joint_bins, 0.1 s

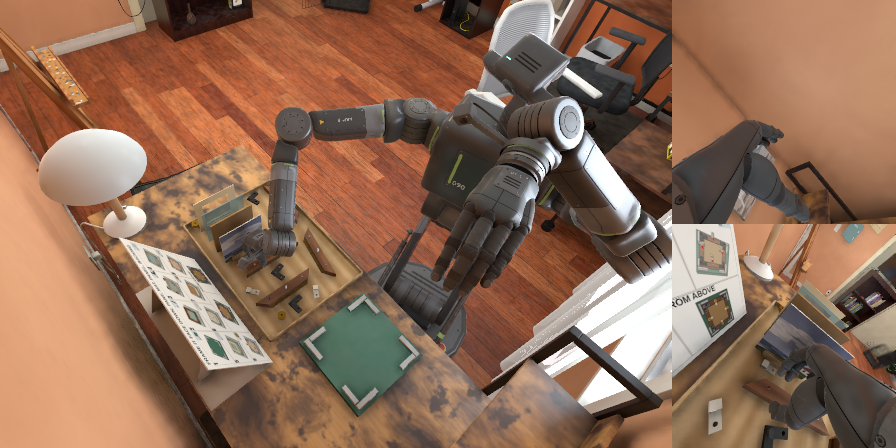R joints 87 53 -116 86 66 -89 146, 446 -450 67, 1 0 -100, -26 -97 0, 38, tips 15 20 124, 24 73 125, 6 73 125, -10 40 66, -21 39 59. L joints 124 13 -67 72 49 -88 51, 569 38 710, 59 0 -81, -81 0 -59, 96, tips 15 12 123, 21 -106 124, 4 -106 125, -13 -107 122, -28 -104 102. Torso joints 322. Base. Camera 893 35 1145, -53 -27 -81, -56 82 8

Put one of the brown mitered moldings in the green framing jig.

128 131 128 135 127 127 131 101 128 128 128 128 128 128 128 128 128 128 128 128 128 128 128 128 128 128 128 128 128 128 255 128 128 128 128 128 128 128 128 128 128 128 128 128 128 128 128 128 128 128
